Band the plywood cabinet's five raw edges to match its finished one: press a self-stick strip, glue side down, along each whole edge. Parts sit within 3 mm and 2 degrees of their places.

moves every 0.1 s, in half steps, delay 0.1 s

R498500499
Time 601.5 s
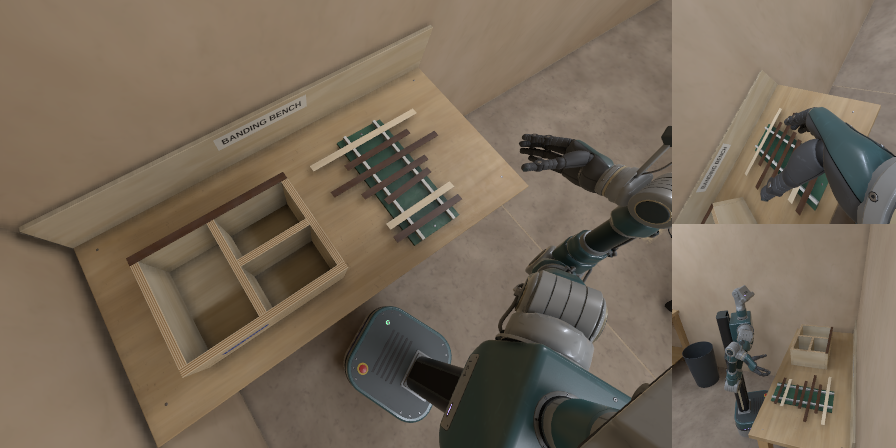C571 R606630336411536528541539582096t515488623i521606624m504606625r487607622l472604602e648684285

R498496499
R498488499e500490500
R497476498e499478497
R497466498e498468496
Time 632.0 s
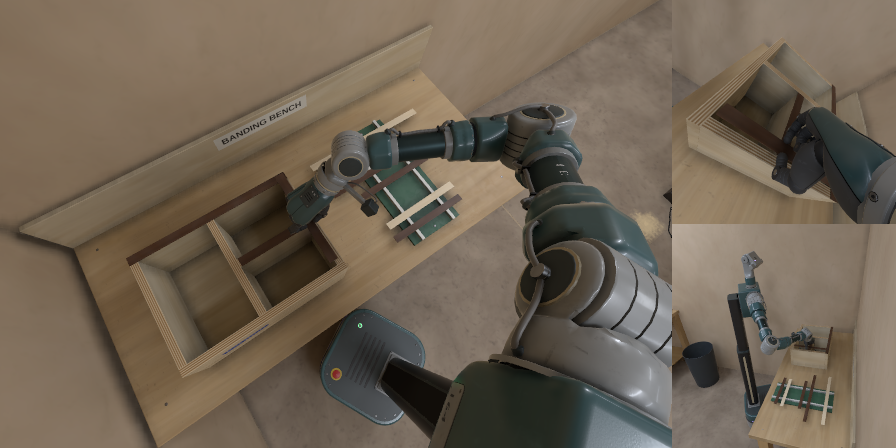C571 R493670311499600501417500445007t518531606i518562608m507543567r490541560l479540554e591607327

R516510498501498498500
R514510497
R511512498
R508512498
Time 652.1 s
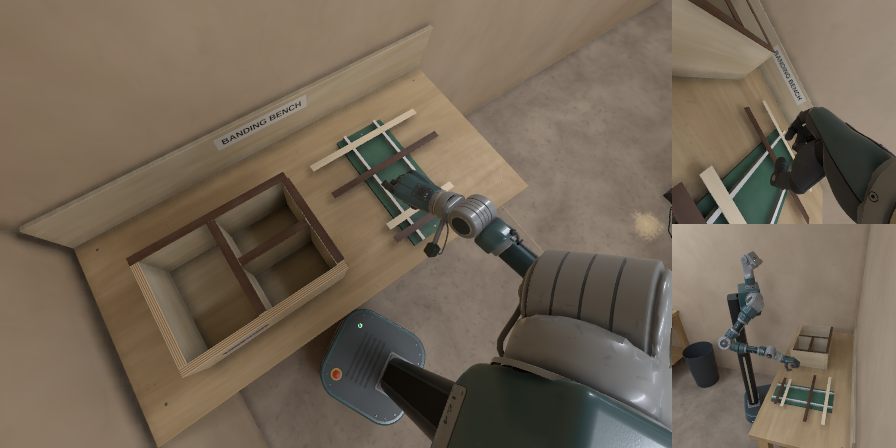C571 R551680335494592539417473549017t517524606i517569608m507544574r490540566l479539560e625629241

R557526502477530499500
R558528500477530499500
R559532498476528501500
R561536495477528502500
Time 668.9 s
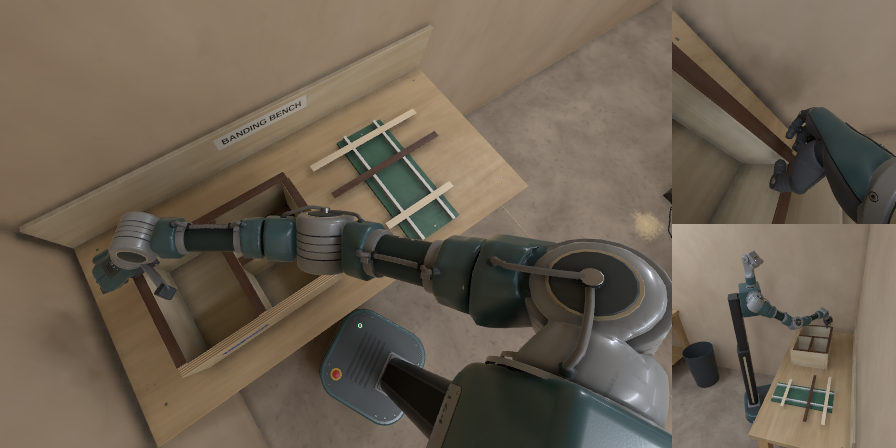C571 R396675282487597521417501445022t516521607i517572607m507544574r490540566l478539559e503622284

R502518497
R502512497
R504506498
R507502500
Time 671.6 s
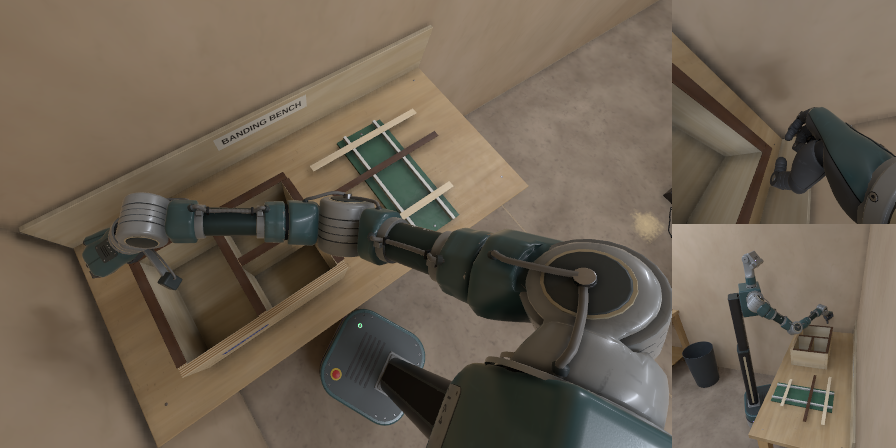C571 R402657288475594524414490449016t517525606i517568607m506544574r490540565l479539559e512626292

R568454560501522532500t500500501
R573472563501522532500
R576486563502520530500
R576496563502522530500
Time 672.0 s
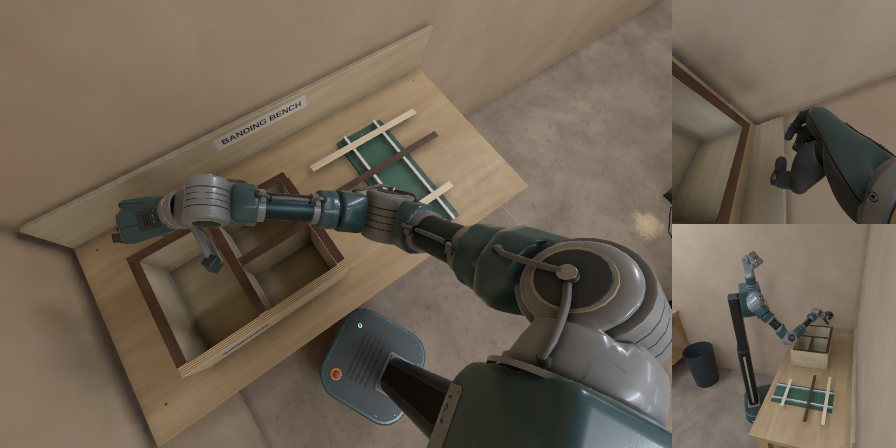C571 R414648300460587530412473461016t517525607i517569608m506544574r490540566l478539560e533635300

R579504562503524531500
R582510561504524529500
R583514560504524529500
R583520560503524528500
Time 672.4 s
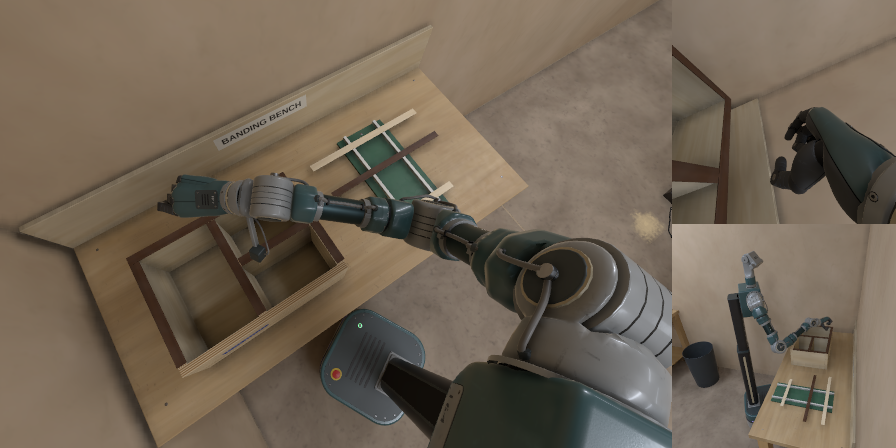C571 R433648316446574541416451476016t517525607i517569608m506544574r490540566l478539560e556643299

R585524559504524527500
R585526559505524525500
R587528558503526524500
R588530556501526517500
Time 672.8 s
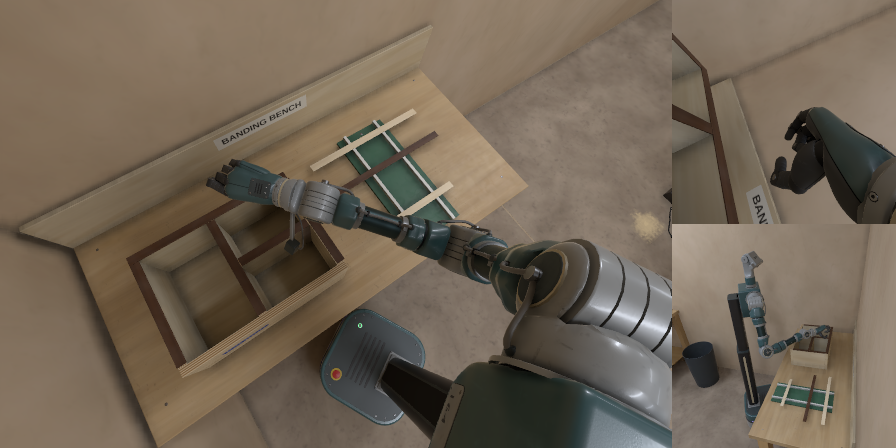C571 R451652330440561552424436488016t517525607i517569608m506544574r490540566l478539560e576649287

R587532553496526509500
R584532554492526504500
R585534552490526501500
R584534551484524494500
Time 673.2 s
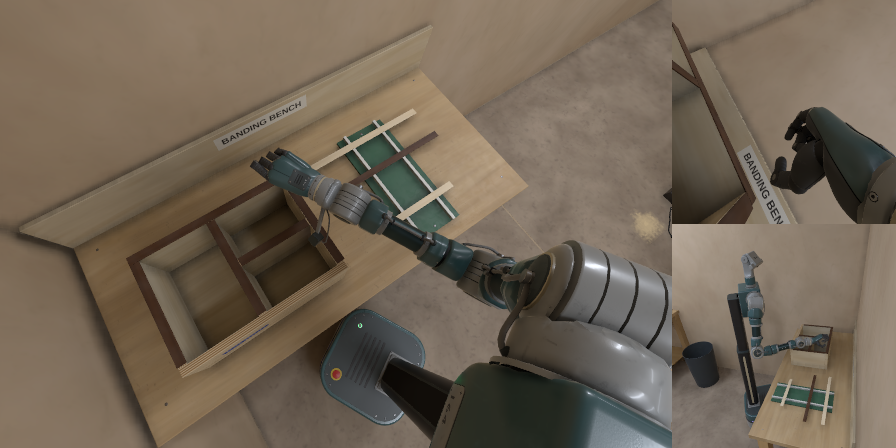C571 R468658340445558560429430503016t517525607i517569608m506544574r490540566l478539560e586651273

R583532548478524490500
R580530546474524488500
R577530544474524485500
R575530543474524485500
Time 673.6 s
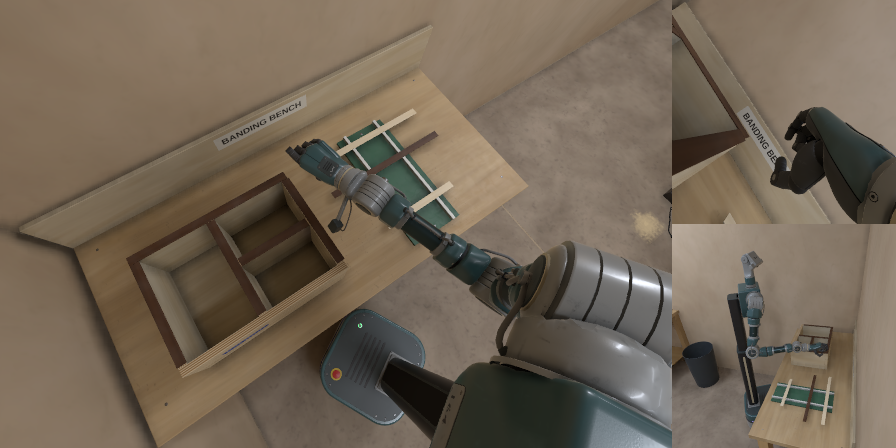C571 R487666352459570558427436526016t517525607i517569608m506544574r490540566l478539560e592650269

R574532540474522485500e511496502
R574532537473522487500e512496508
R574532537473522487500e513492516
R575534538472522488500e513490523
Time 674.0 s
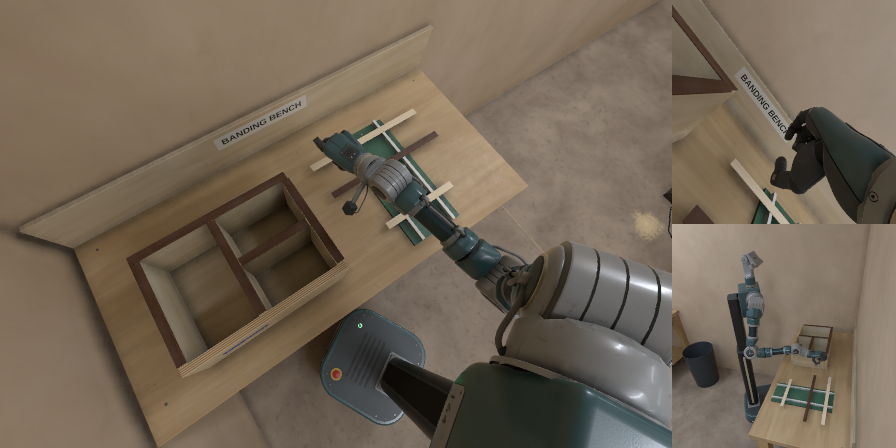C571 R504673360476585548428452550016t517525607i517569608m506544574r490540566l478539560e595649269

R575536538472522488500
R577536537472520488500
R578538535469520489500
R582542535471520490500
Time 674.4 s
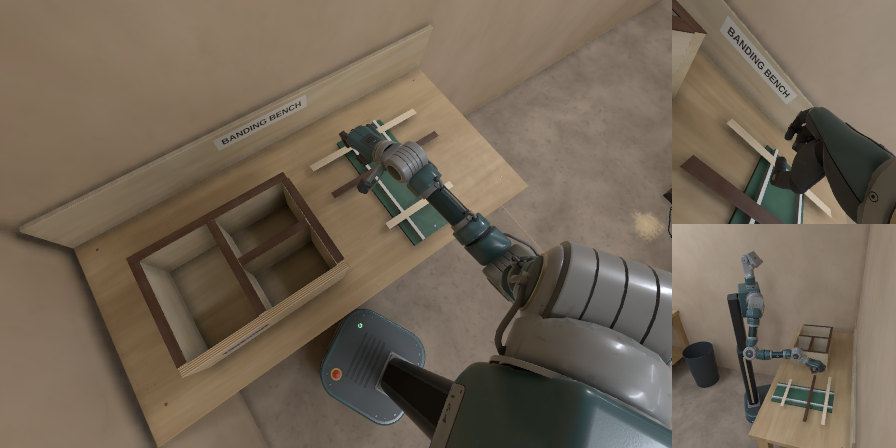C571 R523683369491596528435473571016t517525607i517569608m506544574r490540566l478539560e598647275

R585544535471520490500
R587548532472514491500
R585550530476506493500
R577548525482502495500
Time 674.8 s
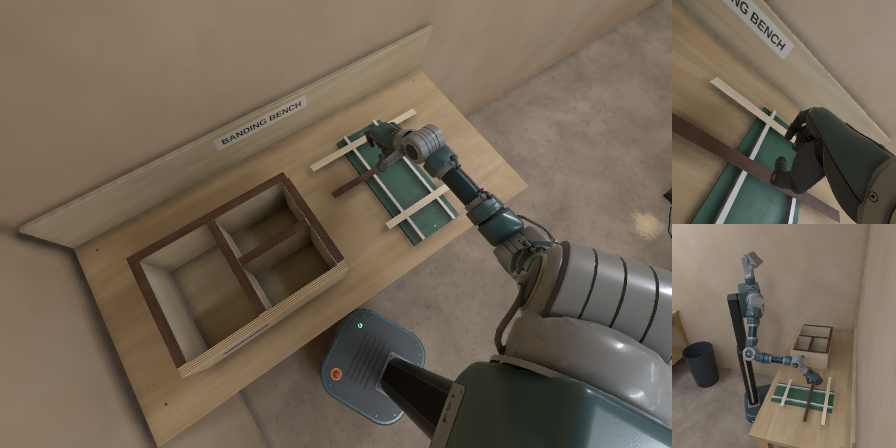C571 R542693376499600507443494582016t517525607i517569608m506544574r490540566l478539560e603642283

R563544518489502498500
R542540509
R525532502
R511518498501500498500
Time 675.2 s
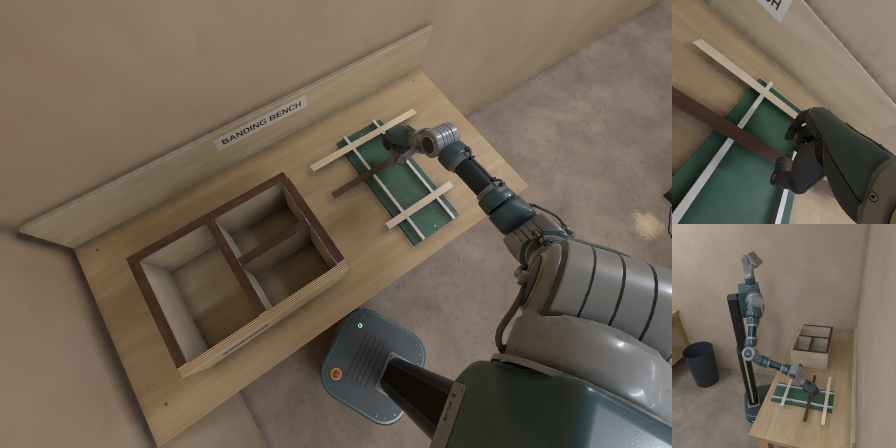C571 R554703380500600500444500583016t517525607i517569608m506544574r490540566l478539560e606638288

hold
hold
R498498499
R498500499
R497514498500498500500
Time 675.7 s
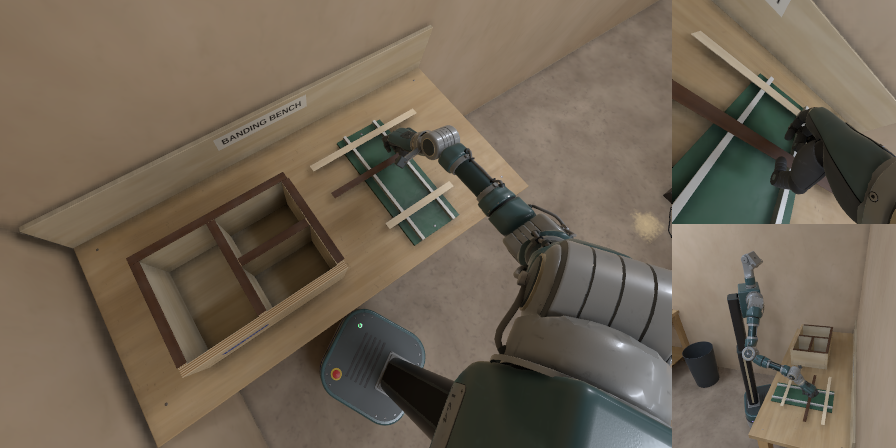C571 R555704380501600500444500583016t517525607i517569608m506544574r490540566l478539560e606638288

R493526496
R495528497e482510502
R498526496e484508502
R501514496e492504502
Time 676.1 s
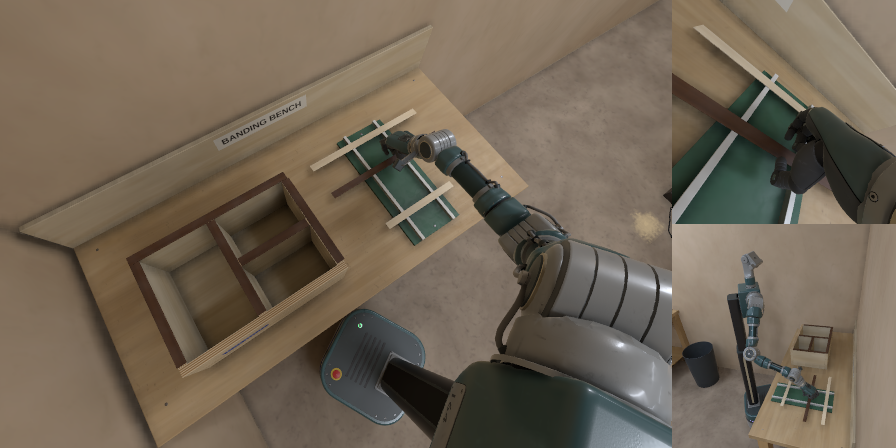C571 R554709380501600500444501583016t517525607i517569608m506544574r490540566l478539560e604639288

hold
hold
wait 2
R498498499
hold
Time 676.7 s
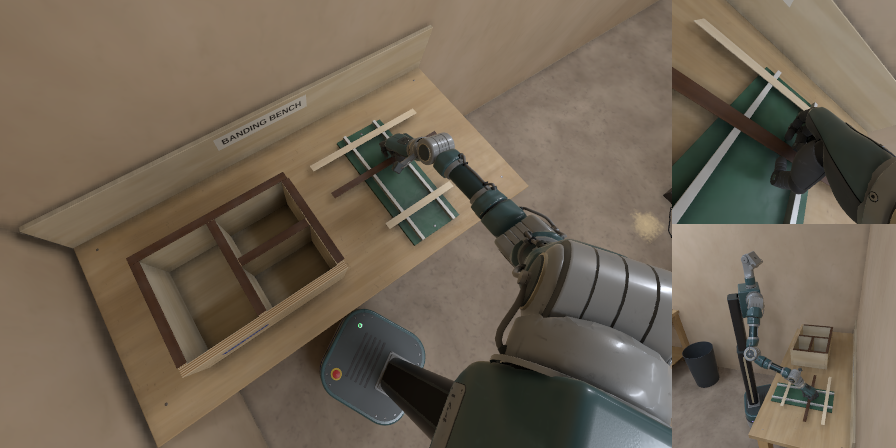C571 R554711380501600500444500583016t517525607i517569608m506544574r490540566l478539560e603640288

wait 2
Rt501505500i500495500
R499500497
Ri500495500
Ri501495500
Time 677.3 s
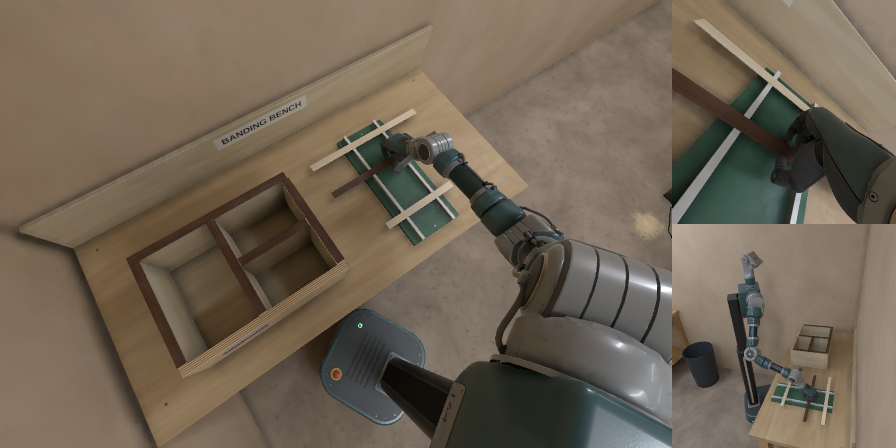C571 R554711380501600500444500583011t517528607i517565608m506544574r490540566l478539560e603640288

R501498496t500501500i501495500
Rt499498499i500498499
Rt500501498i501497498m500500497r500501498l501500498
Rt500502498i500498498r500500497
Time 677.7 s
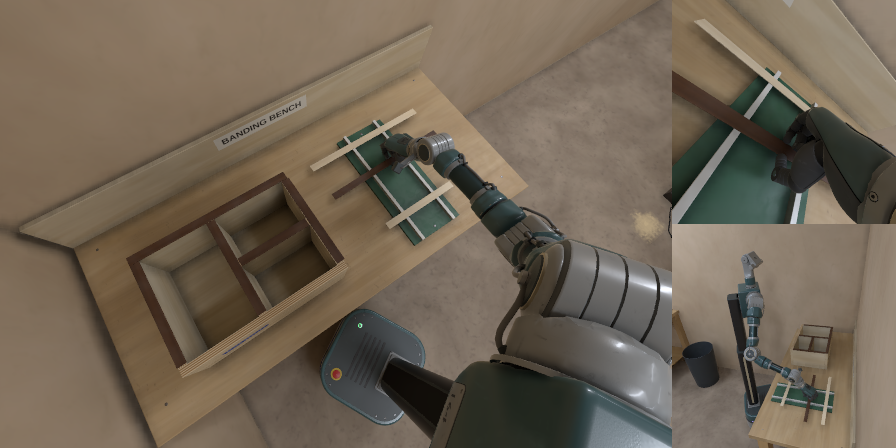C571 R554711380501600500444500583009t517529607i518562609m506544574r490540566l478539560e603640288

Rt501505499i501497499m500500497l501500497
Rm500500497r500500497
R498498499i500496499m500500497r500500497l500500498
R498496499t500503499m500500497l500501498
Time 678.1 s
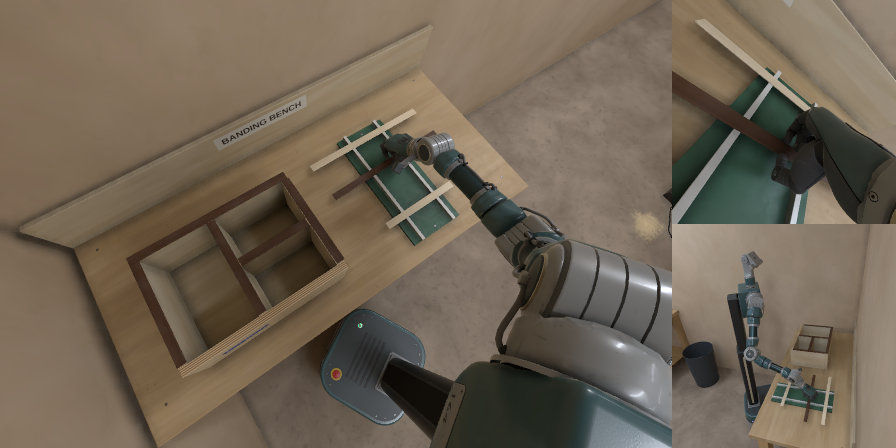C571 R554711379501600500444500583008t518530606i518562608m507544571r490540563l479539557e603640288

R498490499m500500497r500501498
R499472497
R498454496
R496436492
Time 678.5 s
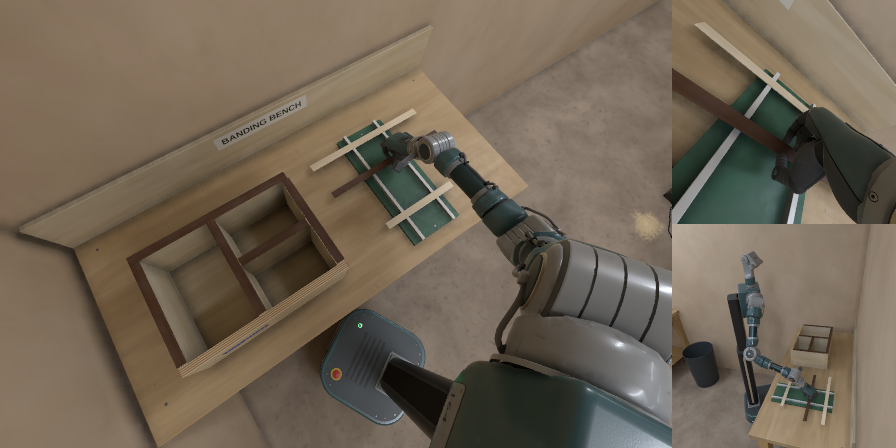C571 R554708380501600500444500583008t518530607i518562608m507544567r490541560l479540555e604639287

R493420488499500502500
R486408478
R478404471r500501499l500501499
R470406458
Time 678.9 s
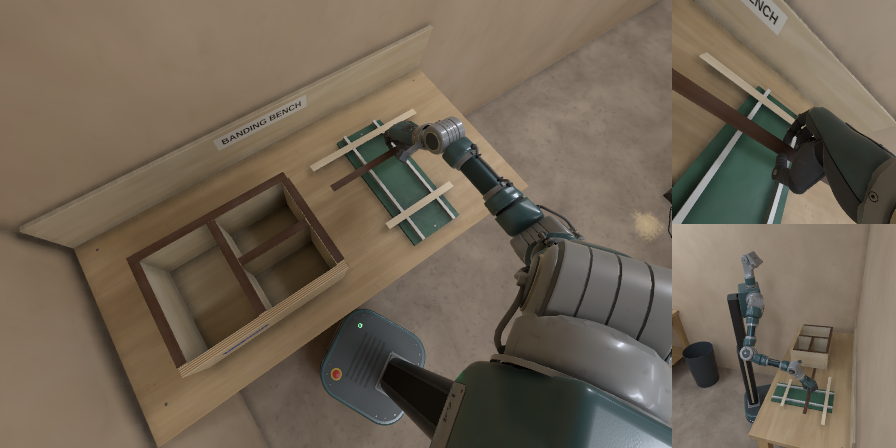C571 R552692377500600500443500582008t518530607i518562608m507544567r490541560l479540555e610636286

R464412450499500502500
R458420441
R453428433499502502500
R449436428
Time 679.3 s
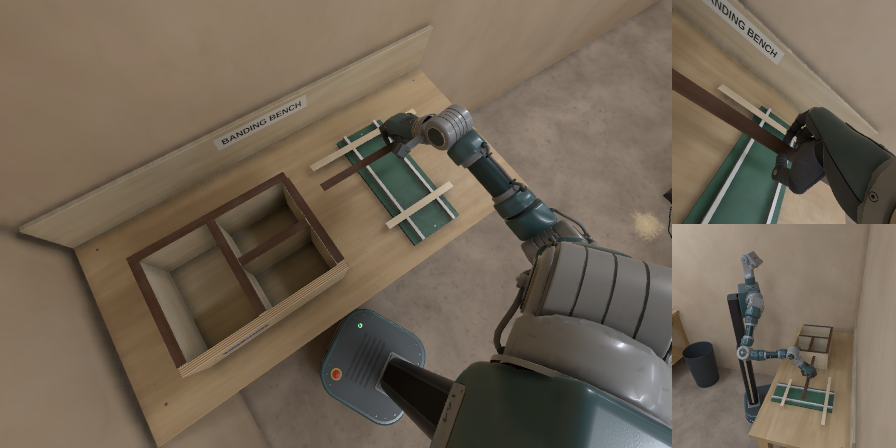C571 R545673366500600500443500582008t518530607i518562608m507544567r490542559l478541554e613635283

R444444425
R442454421
R442460418
R441464415499500502500
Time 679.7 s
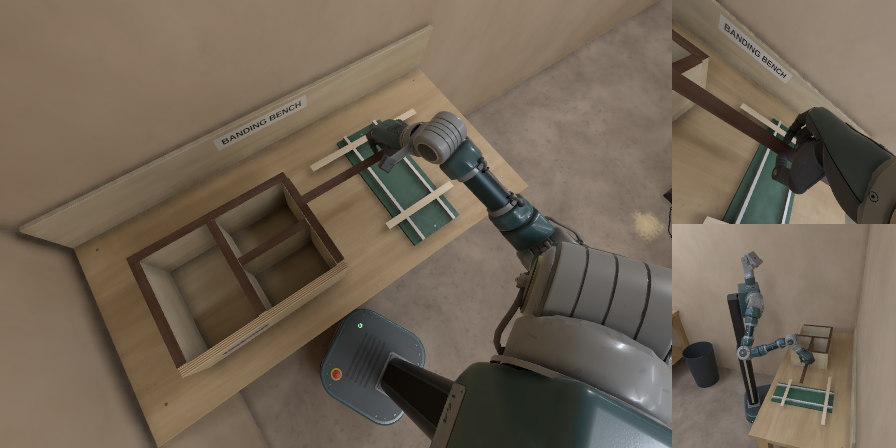C571 R533661350499600500444500583008t518530607i518562608m507544567r490542559l479541554e611638281

R439468414
R438474413497500501500
R438478413
R437482410499500502500
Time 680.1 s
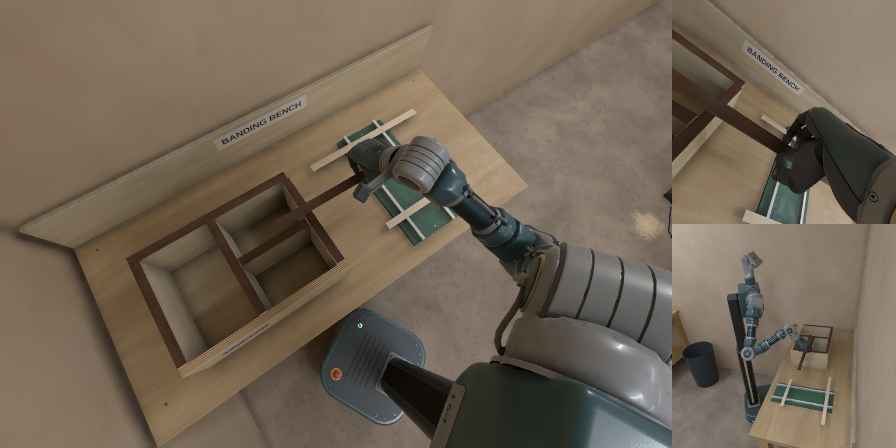C571 R521654331499600500445500583008t518530607i518562608m507544567r490542559l479541554e604642280

R438484409
R438488409499500502500
R437492410
R437494410497500501500e429522484
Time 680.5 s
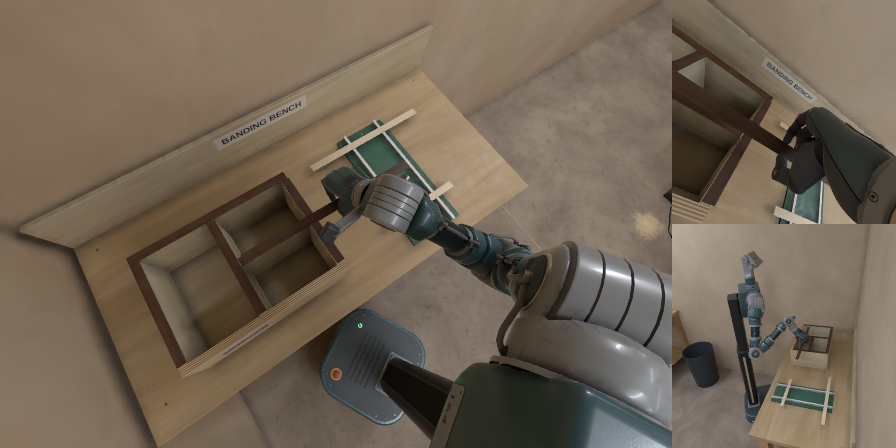C571 R507651312498600499445499584008t518530607i518562608m507544567r490542559l479541554e591648279

R440498410e430520480
R440504410499500502500e432520469
R438506409e433518463
R440510410e438512459
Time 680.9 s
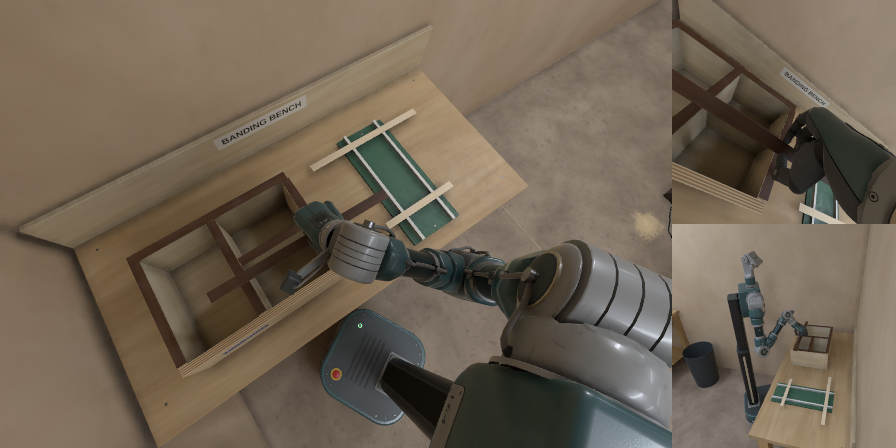C571 R494651293498600499446500584008t518530607i518562608m507544567r490542559l479541554e575653274

R442518411e446508455
R443528412e457506452
R449536418499500502500e468504455
R458544433e484502463
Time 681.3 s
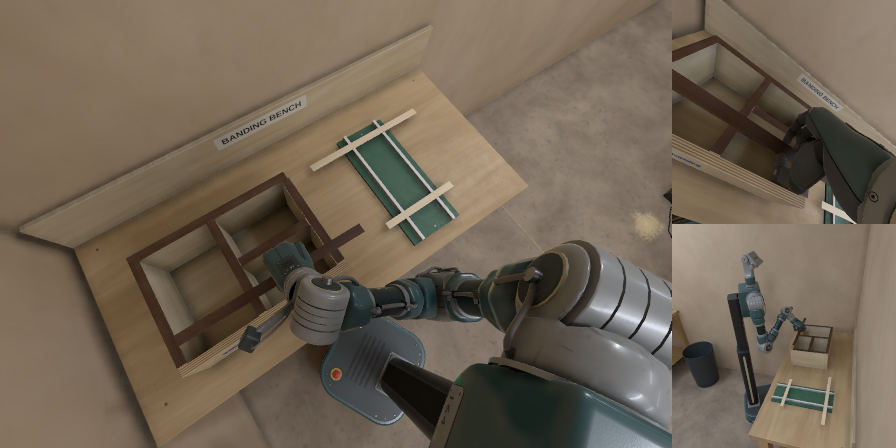C571 R481656275498600499446500584008t518530607i518562608m507544567r490542559l479541554e563655264

R470548451e496502473
R484546470e507500486
R494538484
R499522494
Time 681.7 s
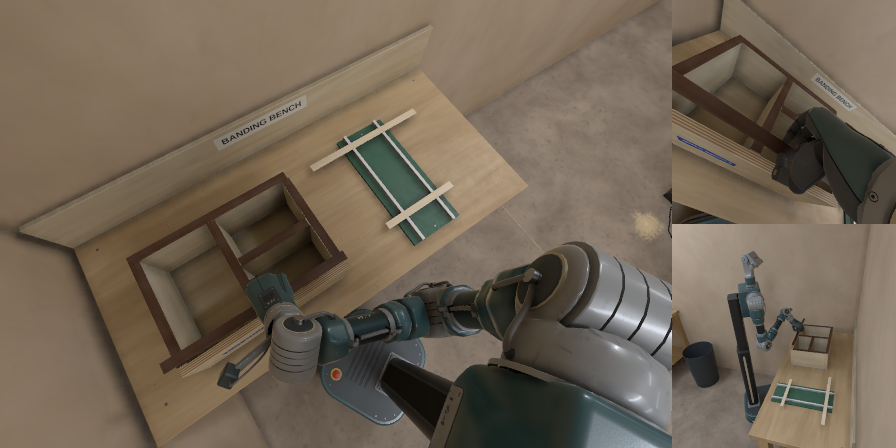C571 R473666264498600499446500584008t518530607i518562608m507544567r490542559l479541554e561656258

hold
hold
hold
R504504493501500498500
R508510488
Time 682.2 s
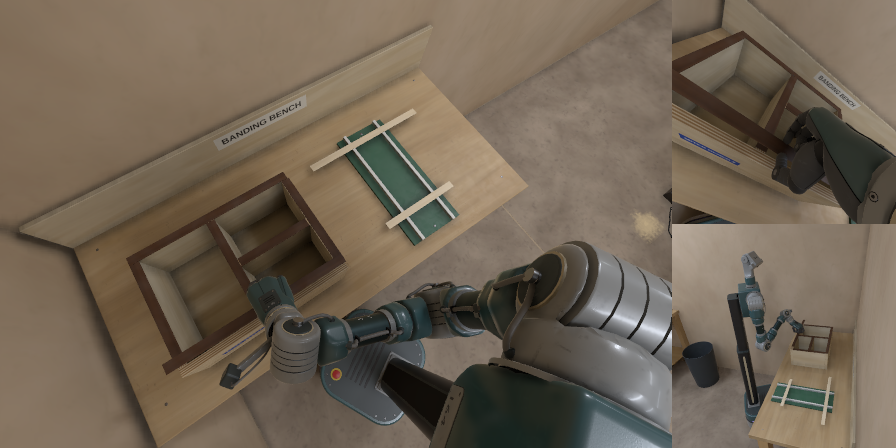C571 R473669264497600498446500584008t518530607i518562608m507544567r490542559l479541554e562656258

R507512486502498497500
R507512486502498497500
R508512488502500497500
R506514492502500497500
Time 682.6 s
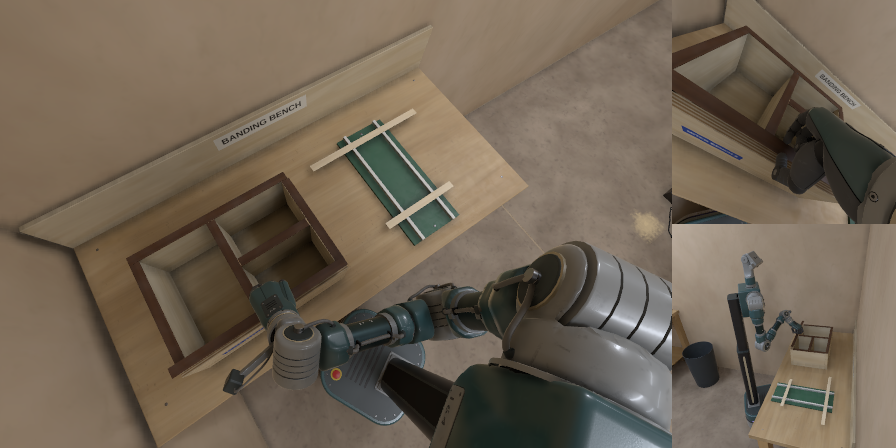C571 R474671262499600500445500584008t518530607i518562608m507544567r490542559l479541554e564656257

R504516493
R502516494
R501516496
R501516496
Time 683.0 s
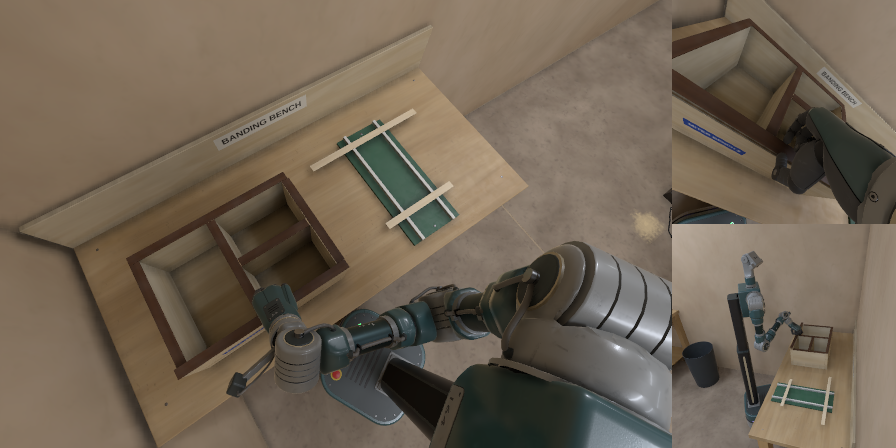C571 R475674261501600501445500584008t518530607i518562608m507544567r490542559l479541554e565656256

R502512497
R501506498
R499502497
hold
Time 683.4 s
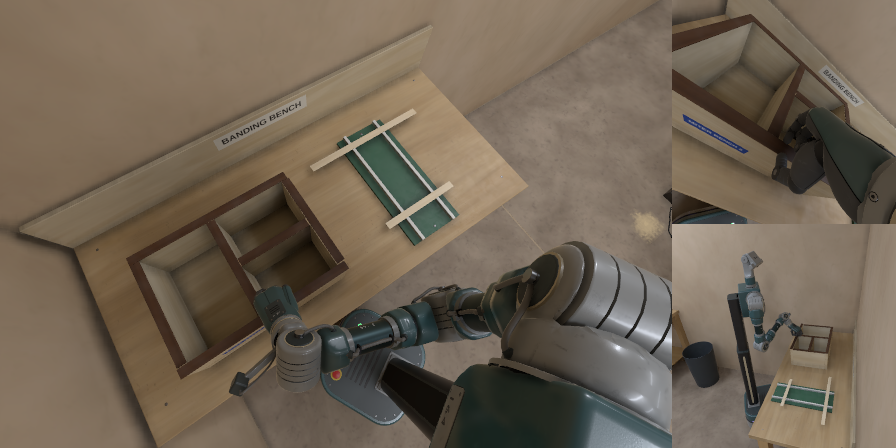C571 R476677261501600501445500584008t518530607i518562608m507544567r490542559l479541554e566656256

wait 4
R502500497
hold
hold
hold
R501502498501498498500t500501499i500498499
R500506500t499500500i500499500
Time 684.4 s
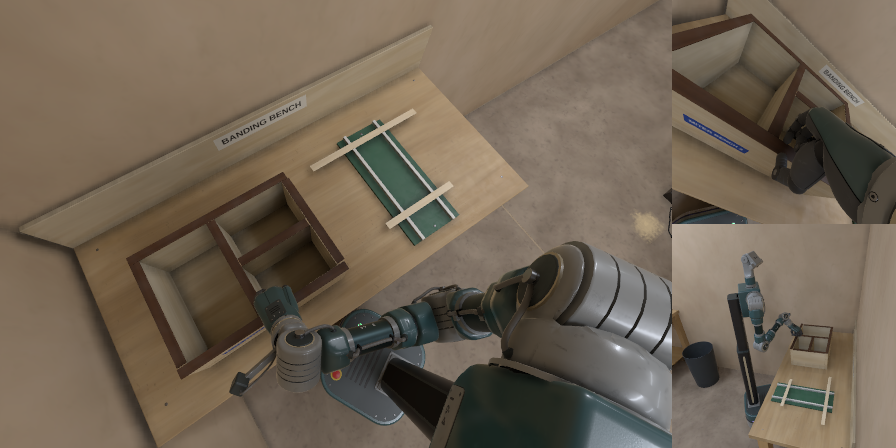C571 R476678260501600501445500584008t518530607i518562608m507544567r490542559l479541554e566656256

Rt500499500i500501500
R499504497t500498500i500502500
Rt500497500i500503500
Rt500496500i499503500
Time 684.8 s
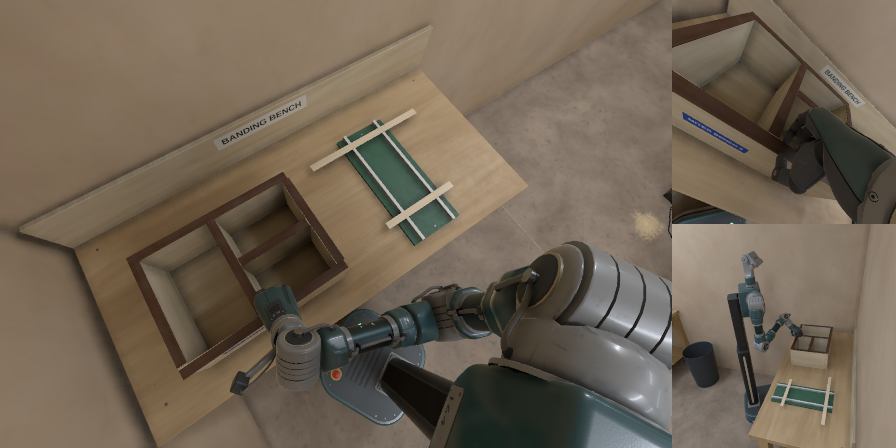C571 R475679261502600501445500583009t517529607i518563608m507544567r490542559l479541554e566656257

R501500498t500496500i499505500m500500503r500500502l500500502
Rm500500505
Ri500503499m500500506
Rr500500502l500500502
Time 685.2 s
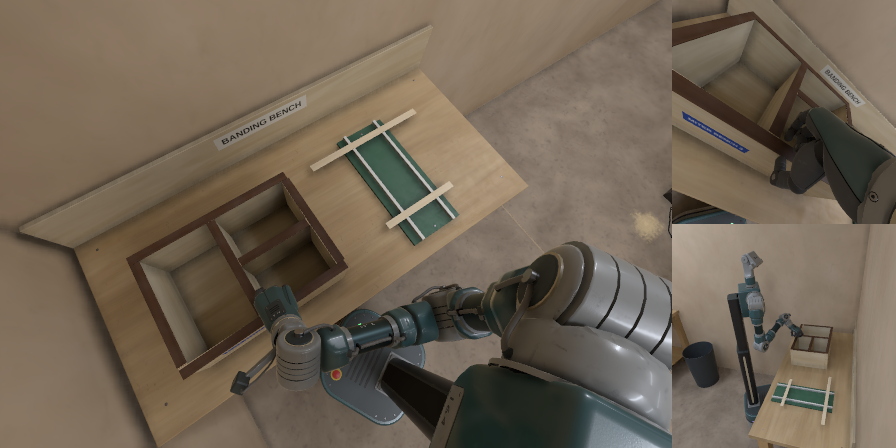C571 R476679261502600501445500583016t517525607i517568608m507544569r490542561l478541555e567656257

R501498496m500500503
R499490497r500500502
R496480495r499500502l500499501
R478480483
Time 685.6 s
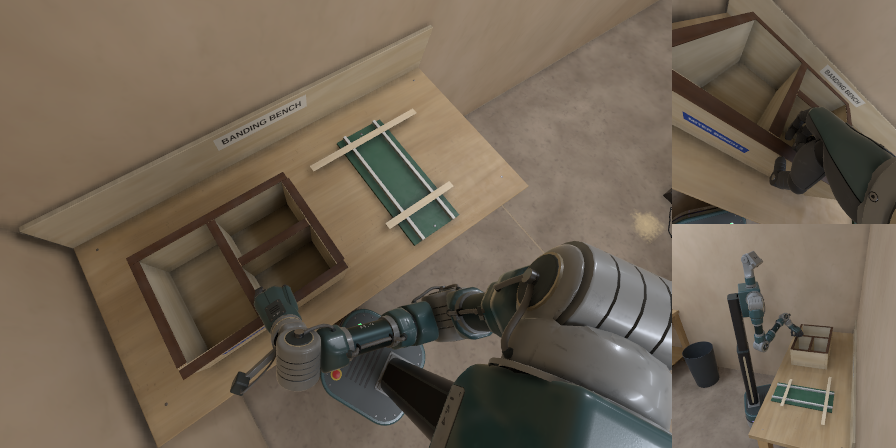C571 R476678261502600501445500583017t517525607i517569607m507543574r490542563l478541557e566656256

R456488466e449498483
R435494450500498500500r500499501l501500501e426494492
R422498441e407490510
R415500436l501500501e395480521
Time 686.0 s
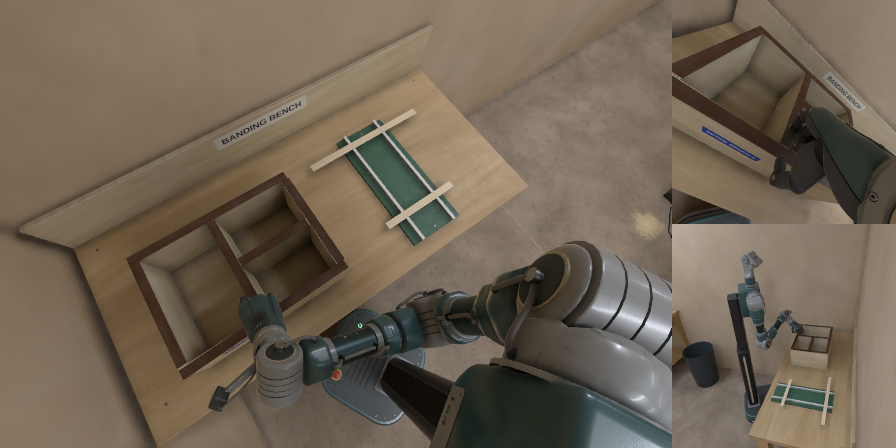C571 R467675254502600501444500583017t517524607i517569607m507543574r490541565l478540558e556655254

R415498436r500499501l500499501e392472522
R423500442499498502500e403468515
R435502450e418468508
R450502460e436470503
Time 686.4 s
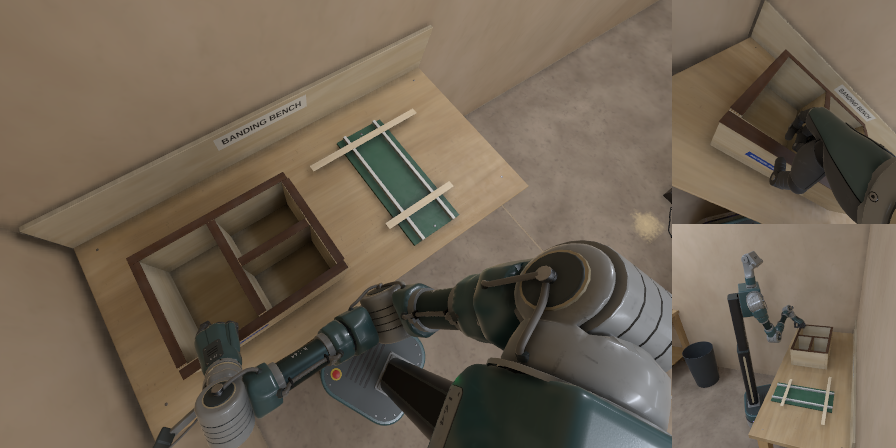C571 R448676242501600501444500583017t517524607i517569607m507543574r490540566l478539559e533650258

R465504470e452474504
R482512483e474484507
R496518495e491494511
R503518499e496498514
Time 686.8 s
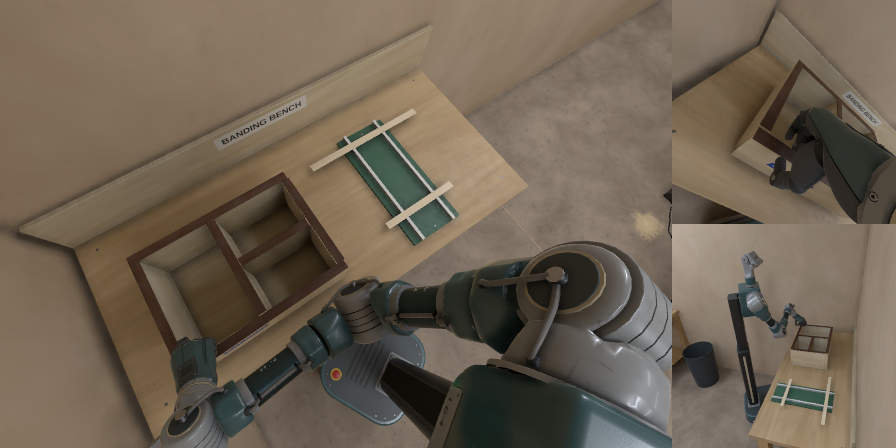C571 R440677236501600501444500583017t517524607i517569607m507543574r490540566l478539559e522644258

R503512499e496496514
R500506500e494494513
R499502502e491494513
R498500503e490494515
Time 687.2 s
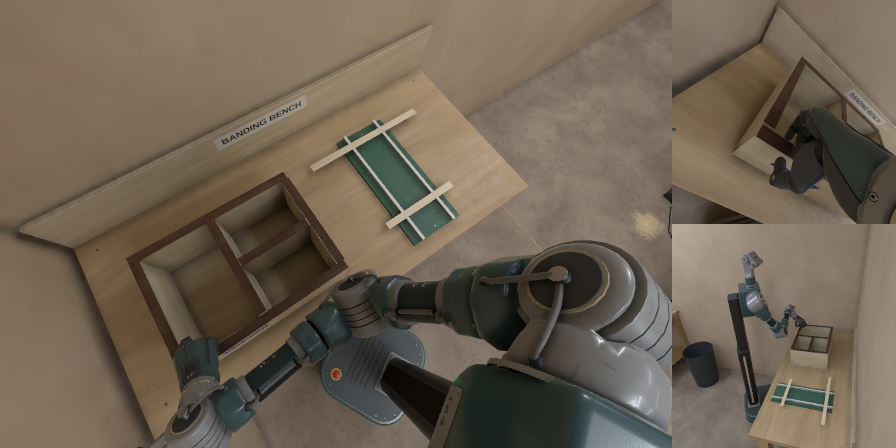C571 R440680236501600501444500583017t517524607i517569607m507543574r490540566l478539559e521643261

Re490492515
R501500503
Re491492513
hold
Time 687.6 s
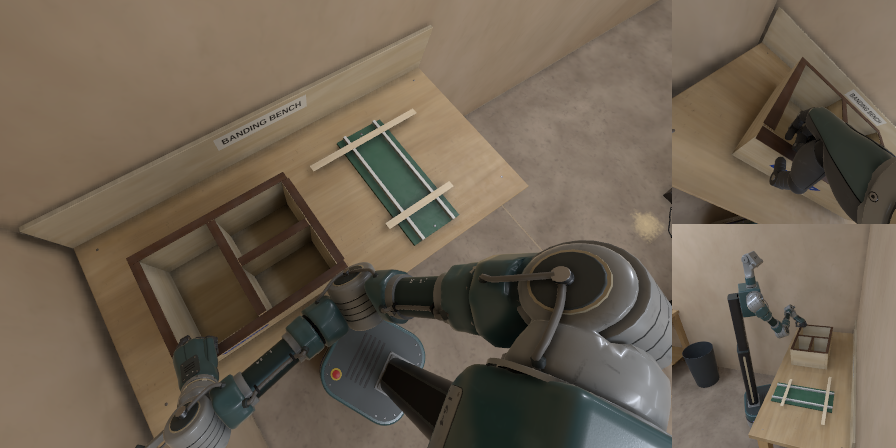C571 R439680237501600501444500583017t517524607i517569607m507543574r490540566l478539559e520642264

hold
R502500497
R504500493e493494507
hold
